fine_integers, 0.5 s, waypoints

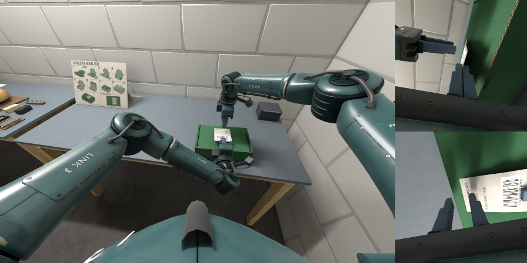R 616 -130 114, 8 -2 -100, -99 12 -8, 28. L 509 -111 100, 98 -12 -16, -16 2 -99, 0. Base. Head 0 42. Camera 113 0 512, 74 0 -67, 0 -100 0
61613,-13042,11416,-20527,23117,-1037,2789,50929,-11086,9982,-12597,14261,-12062,10,0,0,0,-12,7346

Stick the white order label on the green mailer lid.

61613,-13042,8416,-20514,23086,-1087,2789,50729,-10886,9582,-12557,14338,-12120,0,15,-31,-4,-12,7344
